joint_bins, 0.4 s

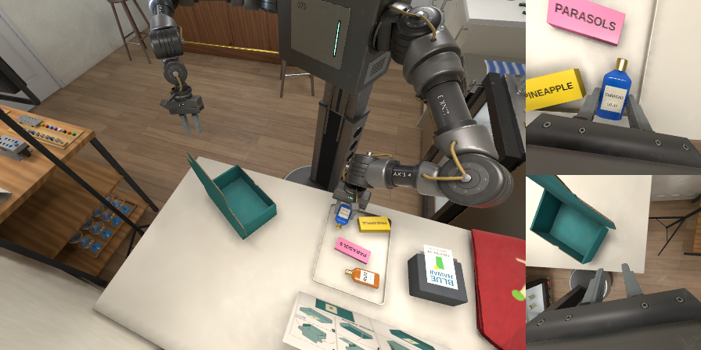R joints 103 36 -115 107 -54 1 -60, 547 -195 248, 16 25 -95, 66 -75 -8, 30. L joints 66 54 -121 127 -51 -52 -7, 310 346 37, 19 7 -98, 36 -93 0, 45. Torso joints 872. Base. Camera 754 509 852, -34 -49 -80, -75 65 -8

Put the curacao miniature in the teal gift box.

128 128 128 127 128 128 127 70 175 110 119 165 74 151 202 100 129 128 128 128
